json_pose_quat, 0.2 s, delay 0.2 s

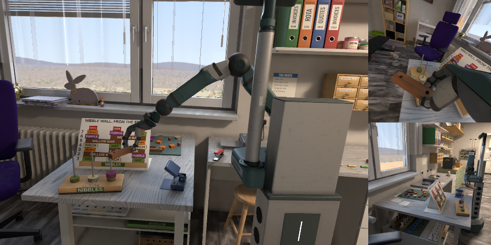R 124 662 983, -32 23 -92, 59 81 0, 25, tips 16 25 124, 24 66 125, 7 65 125. Base. Camera -879 481 1341, 97 -5 -23, -5 -100 4
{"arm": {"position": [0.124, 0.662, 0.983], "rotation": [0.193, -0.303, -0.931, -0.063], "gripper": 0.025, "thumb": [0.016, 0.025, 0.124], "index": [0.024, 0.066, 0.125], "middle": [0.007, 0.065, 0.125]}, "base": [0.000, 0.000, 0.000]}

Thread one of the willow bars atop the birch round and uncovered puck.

{"arm": {"position": [0.125, 0.662, 0.983], "rotation": [0.194, -0.302, -0.931, -0.063], "gripper": 0.010, "thumb": [0.018, 0.043, 0.119], "index": [0.023, 0.056, 0.123], "middle": [0.006, 0.057, 0.122]}, "base": [-0.070, 0.009, -0.252]}
